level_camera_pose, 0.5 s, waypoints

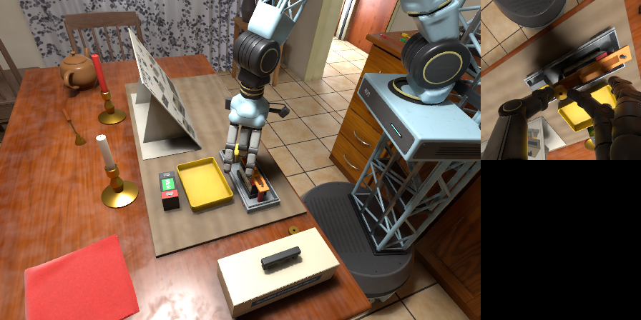R 51 535 632, -1 100 0, -20 0 -98, 20, tips 0 -23 176, 30 95 176, 0 21 178, -30 95 177. Camera 648, 5 68 73, 100 -7 0
R513634408499600500480500402020t500500500i500500500m500500500r500500500

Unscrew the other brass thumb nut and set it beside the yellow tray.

R508628391499600500465500406005t500513495m500480492
